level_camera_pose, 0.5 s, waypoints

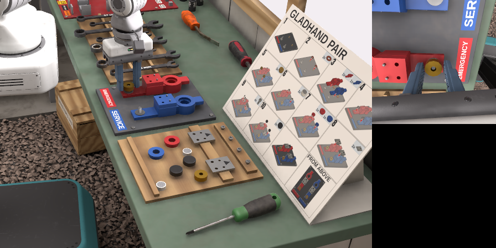R -103 732 1220, 1 100 0, -90 1 -44, 32. Base. Camera 775, 3 57 82, 100 -5 0
R474683555501600500410501456032 B500500500

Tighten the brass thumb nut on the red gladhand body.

R474683555500600500400501508021
